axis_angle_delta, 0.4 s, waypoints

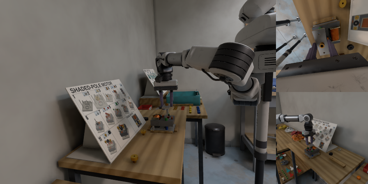R 587 28 129, 0 0 -100, 100 0 0, 36. Base. Camera 470 806 304, 32 -94 -13, -95 -31 -7

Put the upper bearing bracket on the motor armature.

position: 0.0 -0.1 -1.4; gripper: 2.8
base: 0.0 0.0 0.0
